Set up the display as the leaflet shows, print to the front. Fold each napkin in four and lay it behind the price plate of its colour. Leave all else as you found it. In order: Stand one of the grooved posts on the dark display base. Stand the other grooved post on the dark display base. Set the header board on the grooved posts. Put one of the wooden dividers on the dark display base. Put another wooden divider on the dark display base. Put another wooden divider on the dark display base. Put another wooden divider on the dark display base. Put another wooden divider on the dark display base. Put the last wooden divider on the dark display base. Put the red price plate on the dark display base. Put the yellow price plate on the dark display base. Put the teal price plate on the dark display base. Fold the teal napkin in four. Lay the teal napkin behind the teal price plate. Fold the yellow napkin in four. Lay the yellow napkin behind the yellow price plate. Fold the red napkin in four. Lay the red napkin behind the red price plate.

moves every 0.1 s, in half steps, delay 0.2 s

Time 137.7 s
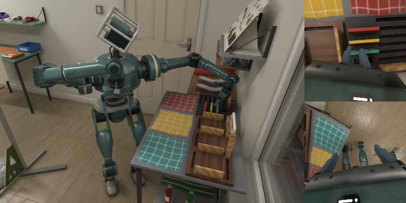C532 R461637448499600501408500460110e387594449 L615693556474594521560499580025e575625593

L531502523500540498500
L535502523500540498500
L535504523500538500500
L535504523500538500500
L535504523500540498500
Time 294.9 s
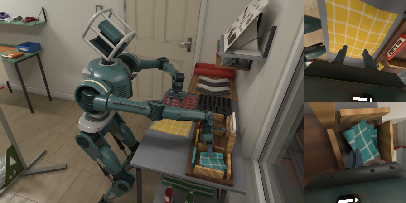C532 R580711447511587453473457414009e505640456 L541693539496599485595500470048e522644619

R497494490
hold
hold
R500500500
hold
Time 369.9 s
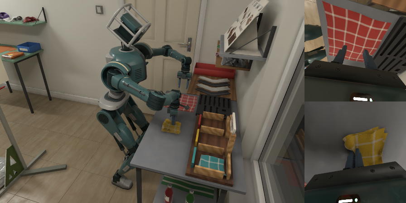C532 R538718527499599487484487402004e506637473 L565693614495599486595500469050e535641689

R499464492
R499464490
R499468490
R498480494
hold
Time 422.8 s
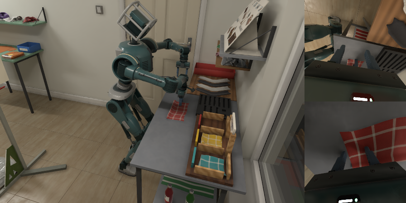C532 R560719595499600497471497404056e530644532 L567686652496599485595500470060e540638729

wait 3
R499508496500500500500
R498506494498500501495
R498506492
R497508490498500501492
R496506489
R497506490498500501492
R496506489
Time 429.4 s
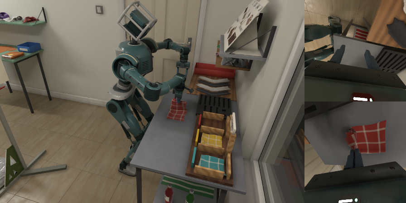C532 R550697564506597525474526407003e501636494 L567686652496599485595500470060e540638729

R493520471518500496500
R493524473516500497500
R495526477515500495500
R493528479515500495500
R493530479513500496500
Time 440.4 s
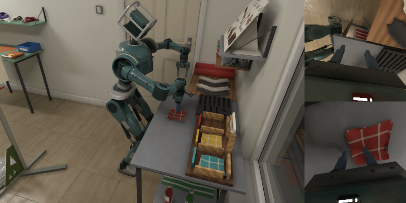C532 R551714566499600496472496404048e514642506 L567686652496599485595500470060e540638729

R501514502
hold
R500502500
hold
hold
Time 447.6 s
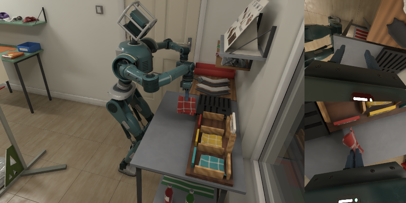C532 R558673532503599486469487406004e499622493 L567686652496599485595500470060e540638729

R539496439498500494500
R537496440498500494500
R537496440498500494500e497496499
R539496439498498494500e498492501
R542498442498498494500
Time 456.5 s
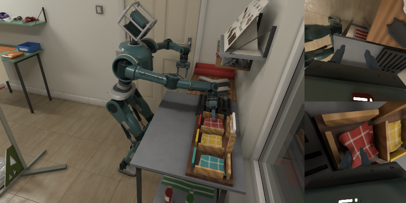C532 R605707527506589454472457414028e531640534 L567686652496599485595500470060e540638729

R482464514514500498500
R477466514518502498500
R473466513522502497500
R473466513522500497500
R474468511522500497500
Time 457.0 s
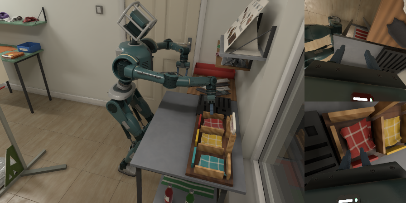C532 R601697531507593464471467410028e529634525 L567686652496599485595500470060e540638729

R476470510520500498500
R482478508515502499500
R489486506508502499500
R497494503504500501500
hold
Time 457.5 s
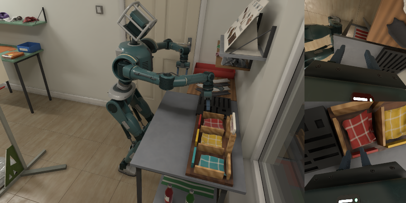C532 R595690534510597480470483406028e522630514 L567686652496599485595500470060e540638729

hold
R498502501500500500500
hold
hold
hold
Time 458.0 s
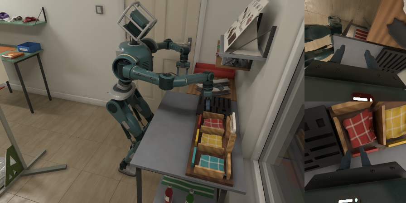C532 R594689534510598481470485406028e521630513 L567686652496599485595500470060e540638729

hold
R499498490502500499540
R499494477502500499540
R497488459506500498540
R494482443508500499538
R492480431508500499500
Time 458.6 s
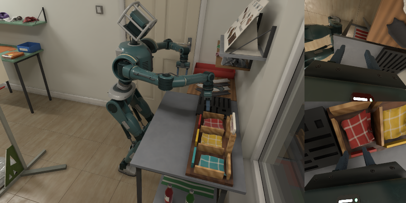C532 R594689531510598482470486406047e520630512 L567686652496599485595500470060e540638729

R494478428508500499500
R493478427510500499500
R493478427510500499500
R494478428510500499500
R494480435508500499500
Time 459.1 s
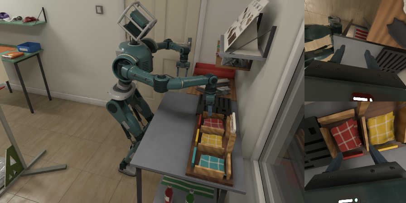C532 R592683513511599491470494405080e514628504 L567686652496599485595500470060e540638729

R495486451
R496492470502500499500
R498496486502500499500
hold
hold
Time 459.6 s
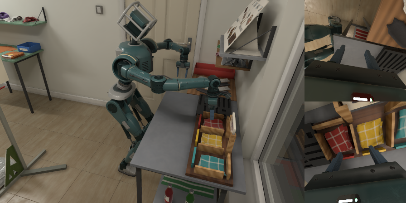C532 R591680500512599496470500405080e510627500 L567686652496599485595500470060e540638729

hold
hold
hold
R501502502
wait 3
R489500499
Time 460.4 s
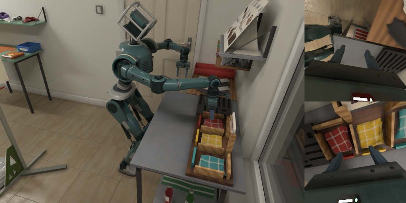C532 R591680500512599496470500405080e510628500 L567686652496599485595500470060e540638729

R475500500
R453500496
R433498494503500501500
R418498495503500503500
R413498497503500503500
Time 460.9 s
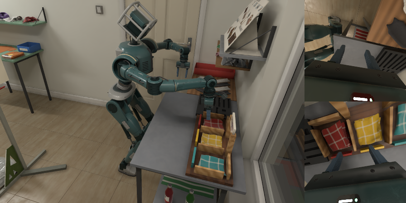C532 R584680499512599496470500405080e505628496 L567686652495599485595500470060e540638729

R413500497503500503500
R412500495503500503500
R412498495503500503500
R413498497503500503500
R410500495503500503500
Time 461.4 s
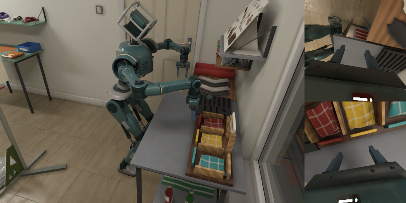C532 R561679498510600499470502405080e485628485 L567686652495599485595500470060e540638729

R412500495503500503500
R412498495503500503500
R413498497503500503500
R417500497503500503500
R425500497
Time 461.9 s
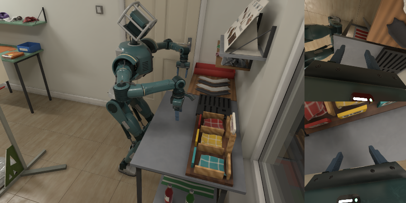C532 R538679497508600501469503405080e463629481 L567686652495599485595500470060e540638729

R442500498503500501500
R463500497
R485500499
R496500499501500502500
hold
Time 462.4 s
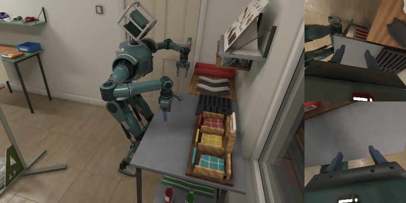C532 R523678497507600503469505405080e446629482 L567686652496599485595500470060e540638729

hold
hold
hold
hold
hold
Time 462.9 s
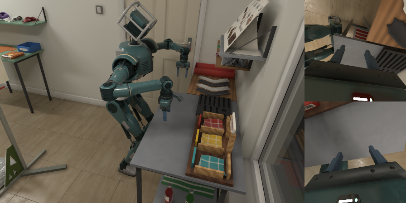C532 R522678497506600503469505405080e446629482 L567686652496599485595500470060e540638729

hold
hold
hold
hold
hold
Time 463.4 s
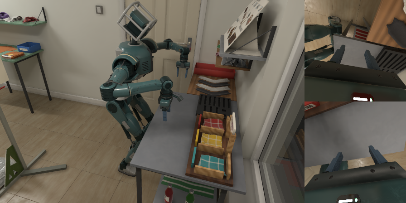C532 R522678497506600503469505405080e446629482 L567686652496599485595500470060e540638729

done
